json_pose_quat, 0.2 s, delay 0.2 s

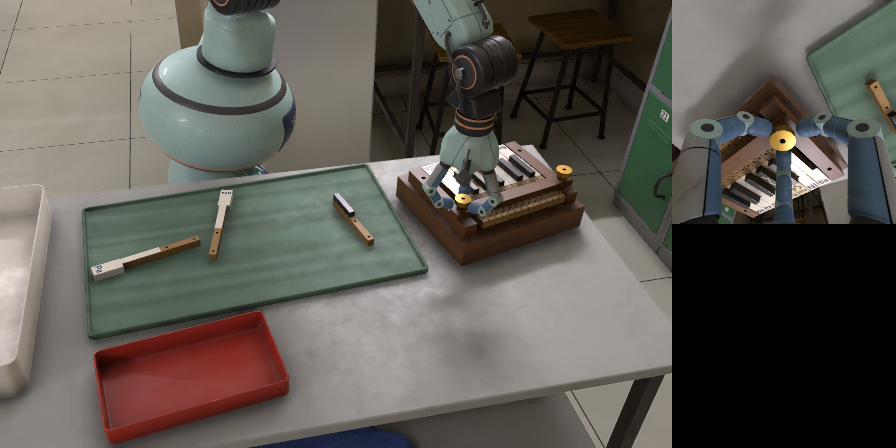R 374 -436 93, 0 0 -100, -74 68 0, 30, tips 0 -23 133, 20 11 133, -20 11 133. Base. Camera 192 -1398 818, -2 78 -63, 100 4 1
{"arm": {"position": [0.374, -0.436, 0.093], "rotation": [0.000, 0.403, -0.915, -0.001], "gripper": 0.030, "thumb": [0.000, -0.023, 0.133], "index": [0.020, 0.011, 0.133], "middle": [-0.020, 0.011, 0.133]}, "base": [0.000, 0.000, 0.000]}

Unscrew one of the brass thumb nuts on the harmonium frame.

{"arm": {"rotation": [0.000, 0.431, -0.902, 0.000], "gripper": 0.021, "thumb": [0.000, -0.019, 0.133], "index": [0.015, 0.009, 0.133], "middle": [-0.016, 0.009, 0.132]}}
